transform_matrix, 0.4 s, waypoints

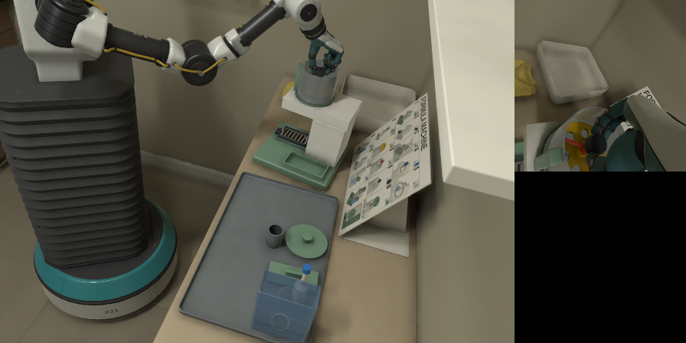R 689 -194 1059, 0 0 -100, 99 13 0, 22, tips 14 28 124, 24 64 125, 6 65 125, -10 40 60, -21 40 55. Base. Camera 158 -1181 1633, 27 69 -67, 96 -27 11
matrix: -0.126 0.992 0.003 0.689 0.992 0.126 0.001 -0.194 0.000 0.003 -1.000 1.059; gripper: 0.022; thumb: 0.014 0.028 0.124; index: 0.024 0.064 0.125; middle: 0.006 0.065 0.125; ring: -0.010 0.040 0.060; little: -0.021 0.040 0.055
base: 0.000 0.000 0.000

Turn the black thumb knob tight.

matrix: 0.496 0.869 -0.005 0.690 0.868 -0.496 -0.007 -0.194 -0.009 0.000 -1.000 1.060; gripper: 0.007; thumb: 0.016 0.042 0.120; index: 0.022 0.055 0.123; middle: 0.006 0.057 0.122; ring: -0.010 0.041 0.058; little: -0.021 0.041 0.052
